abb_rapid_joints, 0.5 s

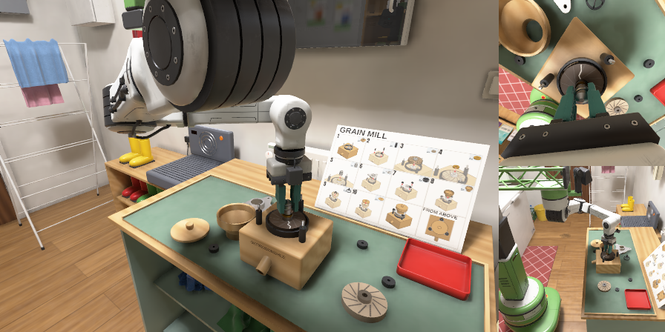R joints -80 74 102 122 -70 -88 86, 667 96 164, 0 0 -100, 76 -64 0, 24. Torso joints 427. Camera 149 -194 516, 73 57 -38, 61 -79 -3
MoveAbsJ [-80.2,74.4,101.7,122.1,-69.9,-87.8,86.4], vmax, fine, tool0;
g_MoveTo 24.5;
Set_torso [427.3];

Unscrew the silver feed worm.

MoveAbsJ [-83.1,63.2,94.9,122.6,-64.0,-99.4,23.3], vmax, fine, tool0;
g_MoveTo 16.3;
